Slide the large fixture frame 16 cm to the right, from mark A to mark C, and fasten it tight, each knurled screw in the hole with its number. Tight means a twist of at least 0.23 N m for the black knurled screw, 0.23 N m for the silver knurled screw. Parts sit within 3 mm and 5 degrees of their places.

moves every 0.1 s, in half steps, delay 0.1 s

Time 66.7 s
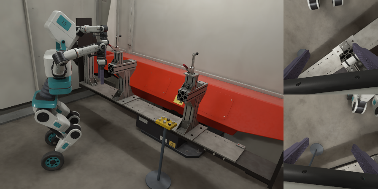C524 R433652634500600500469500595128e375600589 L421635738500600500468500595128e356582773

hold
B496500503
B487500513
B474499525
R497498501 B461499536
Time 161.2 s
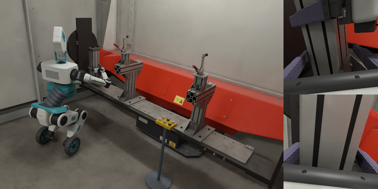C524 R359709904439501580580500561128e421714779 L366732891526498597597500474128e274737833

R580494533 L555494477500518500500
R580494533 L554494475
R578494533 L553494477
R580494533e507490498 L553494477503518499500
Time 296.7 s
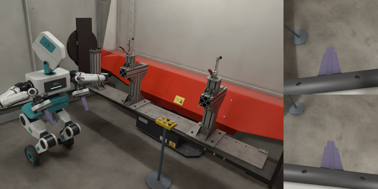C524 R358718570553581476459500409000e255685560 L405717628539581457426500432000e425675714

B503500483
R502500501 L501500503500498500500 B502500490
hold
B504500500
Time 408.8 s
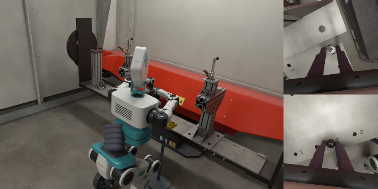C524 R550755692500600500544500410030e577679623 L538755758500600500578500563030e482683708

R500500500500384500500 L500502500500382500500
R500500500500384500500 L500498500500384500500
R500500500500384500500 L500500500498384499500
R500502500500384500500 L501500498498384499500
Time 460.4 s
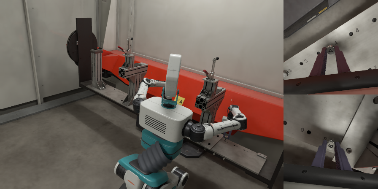C524 R696752617500600500411500546023e674674545 L577752723500600500542500409023e521667676

R500506500 L500506500
R500506500 L500508500
R500506500 L500508500
R500506500 L500510500
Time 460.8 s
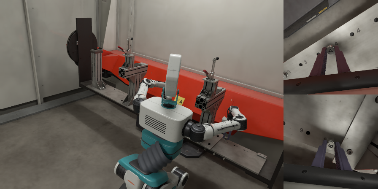C524 R696754617500600500411500546023e674675545 L577754723500600500542500409023e521668676

hold
hold
hold
L500502500
L500496500
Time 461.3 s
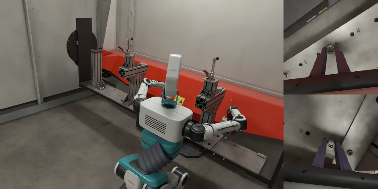C524 R696755616500600500411500546023e674675546 L577754723500600500542500409023e521669676

R500500500 L500494500
L503494499
L503500499
L502502501
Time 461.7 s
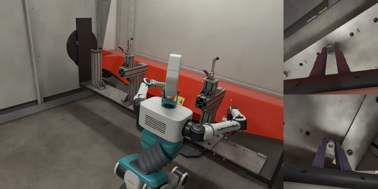C524 R696755616500600500411500546023e674675545 L577753723500600500542500409023e521668676

L500506500
L500506500
L500506500
L500510500
hold
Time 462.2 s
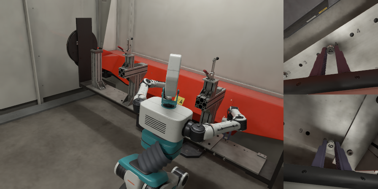C524 R696755616500600500411500546023e674675545 L578754723500600500542500409023e522669676

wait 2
L500502500
L498496499
L496494499
L496496499
hold
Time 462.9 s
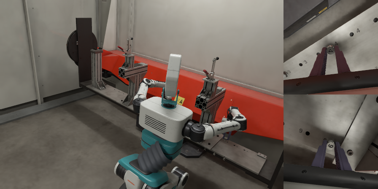C524 R696755616500600500411500546023e674675545 L577753723500600500542500409023e521668676

L498502499
L500504500
L500508500
L500508500
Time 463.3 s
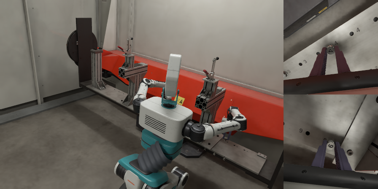C524 R696755616500600500411500546023e674675545 L577754723500600500542500409023e521668676

L500506500
hold
hold
hold
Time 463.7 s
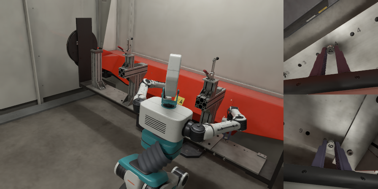C524 R696755616500600500411500546023e674675545 L577755722500600500542500409023e521669676

R500506500 L499506502
R500512500 L499510502
R500512500 L500512500
R500508500500508500500 L501510498500508500500
R500506500500550500500 L500506500500550500500e504498499
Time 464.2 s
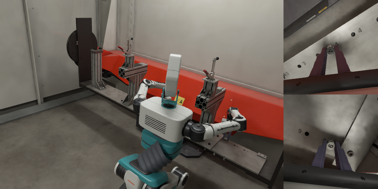C524 R696757616500600500411500546023e674676546 L577757723500600500542500409023e521670676

R500504500500594500500 L501502498500594500500e499510504
R501502498500612500500 L501502498499612502500
R501502498500616500500 L501502498500616500500
R501502498500618500500e498490499 L499502497500616500500
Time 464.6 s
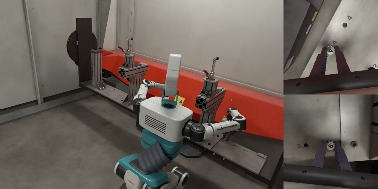C524 R696758617500600500452500588023e674676546 L577757723500600500483500401023e521672676

R501502498500618500500 L499502496500616500500
R501502496500616500500 L499502496499616502500
R501502496500616500500 L499502496499616502500e502502501
R501502496500616500500 L499502496497618501500
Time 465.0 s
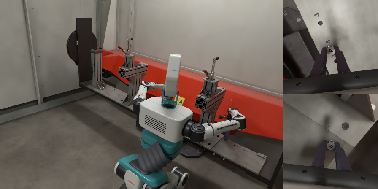C524 R696758617500600500539500592023e674674547 L577758723500600501413501451023e519675677

R501502496500616500500 L497502495499618502500
R500502494500618500500e499488502 L497502495499616502500
R500502494500618500500 L495502494497616501500
R500502494498616499500 L495502494499616504500e502504501
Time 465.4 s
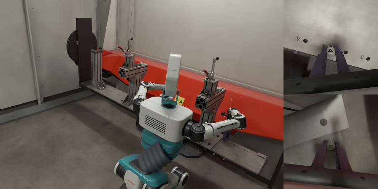C524 R696758617500600501597500526023e674672547 L577758723501600501408500538023e519676677

R500502494497616501500 L495502494499616504500
R500502494497616501500 L495502496499616504500
R498502493497616501500 L495502496499616502500e498500499
R497502495499616502500 L495502496499616502500
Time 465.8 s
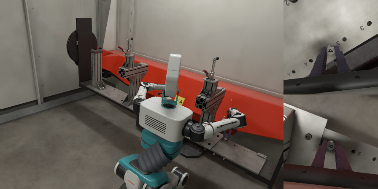C524 R696758617500600501581500441023e673671548 L578758723501600500472500596023e519678677

R497502495499616502500e496486507 L494502498501616503500
R497502495499618502500e499494504 L494502498501616503500
R497502495499618502500 L494502498501616503500
R497502495499616502500 L494502498501616503500
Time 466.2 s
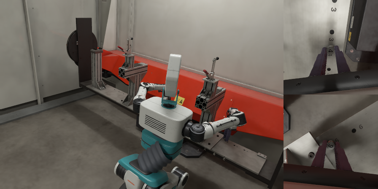C524 R696758617501600501504501400023e672669549 L578758723501600500558500582023e518678677

R497502497499616502500 L496502501501616503500e498504499
R497502497499616502500e503508497 L496502501501616503500
R497502497499616502500 L496502501499616502500
R497502497499616502500 L496502501500618500500e497504501
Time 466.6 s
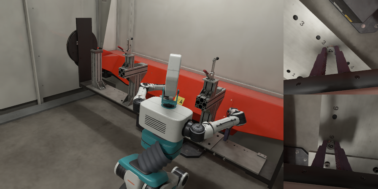C524 R696758617501600500424501435023e672668549 L577758723500600500600500506023e518679677

R499502497499608502500 L498502499500608500500
R499500497499566502500 L498502499500566500500
R499500497500522500500 L498502499500522500500
hold
